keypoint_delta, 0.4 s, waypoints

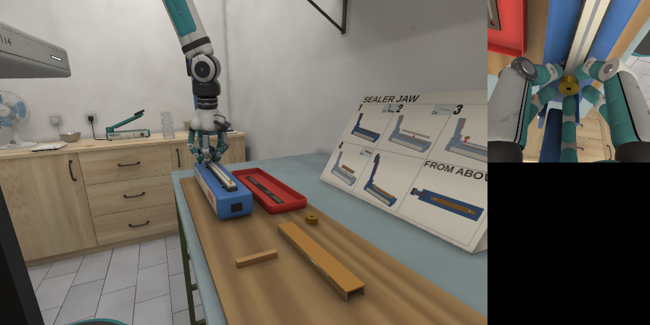R -113 162 713, -7 98 17, -94 -12 31, 34, tips 0 -25 147, 23 -8 146, 15 20 147, -15 21 147, -24 -8 146. Camera 266, -1 25 97, 100 4 0

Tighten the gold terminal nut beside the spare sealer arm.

R497501507494498491518505483t500508500i494503501m496494500r504494500l507502501
